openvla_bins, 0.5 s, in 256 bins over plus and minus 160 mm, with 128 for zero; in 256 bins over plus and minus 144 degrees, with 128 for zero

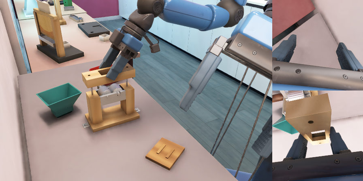R -82 -58 696, -55 82 16, 45 45 -77, 51. L 109 39 290, -50 85 16, -85 -51 9, 94. Base. Camera 504, -1 -86 -51

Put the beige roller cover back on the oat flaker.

125 126 150 128 128 128 112 128 128 128 128 128 128 255 128 128 128
